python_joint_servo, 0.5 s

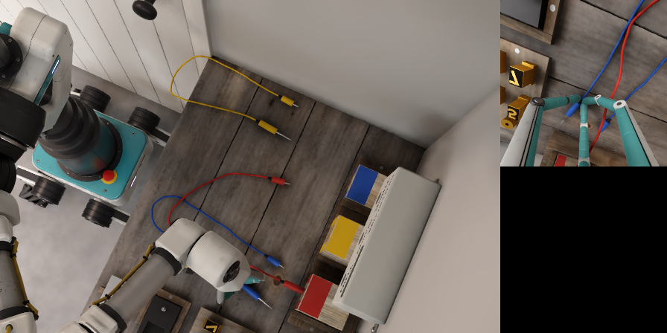R joints 122 46 -123 125 84 -67 -3, 575 -180 17, 17 -3 -98, 16 99 0, 3, tips 0 -13 199, 2 2 198, -6 5 198. Torso joints 237. Base. Camera 610 -214 1508, -8 18 -98, 92 40 0
arm.servo_j([2.136, 0.811, -2.152, 2.190, 1.463, -1.177, -0.056])
arm.gripper.move(0.003)
arm.move_thumb(0.000, -0.013, 0.199)
arm.move_index(0.002, 0.002, 0.198)
arm.move_middle(-0.006, 0.005, 0.198)
torso.move(0.237)
base.move(0.000, 0.000, 0.000)

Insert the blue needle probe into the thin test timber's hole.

arm.servo_j([2.221, 0.819, -2.097, 2.185, 1.586, -1.244, -0.106])
arm.gripper.move(0.000)
arm.move_thumb(0.000, -0.006, 0.197)
arm.move_index(-0.005, -0.003, 0.195)
arm.move_middle(0.001, 0.000, 0.195)
torso.move(0.238)
